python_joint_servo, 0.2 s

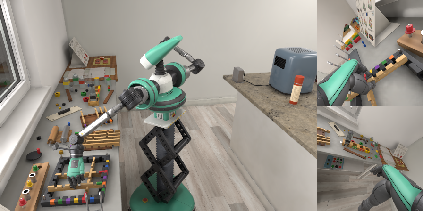R joints 108 106 -65 123 -77 88 -169, 319 -398 332, 1 1 -100, 98 17 1, 96, tips 15 -12 123, 21 106 124, 4 106 125, -13 107 122, -28 104 102. L joints 51 128 -93 87 76 -56 101, 10 800 75, 0 0 -100, 60 -80 0, 0, tips 16 -35 124, 16 -57 126, 7 -45 63, -10 -43 56, -22 -42 51. Torso joints 342. Base. Camera -825 1366 962, 47 -76 -44, -85 -53 -1
right.servo_j([1.887, 1.852, -1.138, 2.154, -1.342, 1.543, -2.953])
right.gripper.move(0.096)
right.move_thumb(0.015, -0.012, 0.123)
right.move_index(0.021, 0.106, 0.124)
right.move_middle(0.004, 0.106, 0.125)
right.move_ring(-0.013, 0.107, 0.122)
right.move_little(-0.028, 0.104, 0.102)
left.servo_j([0.897, 2.236, -1.629, 1.519, 1.329, -0.985, 1.763])
left.gripper.move(0.000)
left.move_thumb(0.016, -0.035, 0.124)
left.move_index(0.016, -0.057, 0.126)
left.move_middle(0.007, -0.045, 0.063)
left.move_ring(-0.010, -0.043, 0.056)
left.move_little(-0.022, -0.042, 0.051)
torso.move(0.342)
base.move(0.000, 0.000, 0.000)

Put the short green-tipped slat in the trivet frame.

left.servo_j([0.893, 2.216, -1.637, 1.507, 1.311, -0.970, 1.768])
left.move_thumb(0.016, -0.045, 0.121)
left.move_index(0.018, -0.046, 0.123)
left.move_ring(-0.011, -0.043, 0.055)
left.move_little(-0.021, -0.041, 0.052)
